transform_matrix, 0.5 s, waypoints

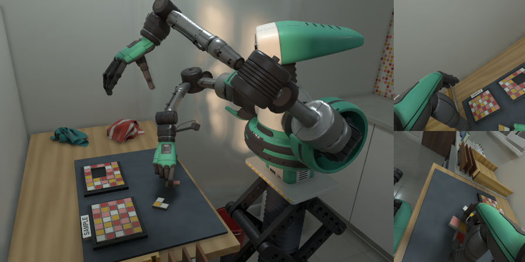R 359 -138 48, -4 1 -100, 38 93 -1, 26, tips 17 19 107, 16 76 108, 6 44 66, -10 41 58, -21 40 53. L 489 -87 407, 0 0 -100, -100 0 0, 96, tips 15 12 123, 21 -106 124, 4 -106 125, -13 -107 122, -28 -104 102. Base. Camera 652 770 648, -36 -85 -39, -92 38 2
right matrix: -0.925 0.379 -0.038 0.359 0.379 0.926 0.006 -0.138 0.038 -0.009 -0.999 0.048; gripper: 0.026; thumb: 0.017 0.019 0.107; index: 0.016 0.076 0.108; middle: 0.006 0.044 0.066; ring: -0.010 0.041 0.058; little: -0.021 0.040 0.053
left matrix: 0.002 -1.000 -0.003 0.489 -1.000 -0.002 0.001 -0.087 -0.001 0.003 -1.000 0.407; gripper: 0.096; thumb: 0.015 0.012 0.123; index: 0.021 -0.106 0.124; middle: 0.004 -0.106 0.125; ring: -0.013 -0.107 0.122; little: -0.028 -0.104 0.102
base: 0.000 0.000 0.000

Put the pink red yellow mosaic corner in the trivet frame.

right matrix: -0.650 0.759 -0.044 0.446 0.758 0.651 0.043 -0.216 0.061 -0.005 -0.998 0.051; gripper: 0.011; thumb: 0.017 0.027 0.105; index: 0.018 0.066 0.105; middle: 0.006 0.045 0.063; ring: -0.011 0.042 0.056; little: -0.021 0.041 0.052
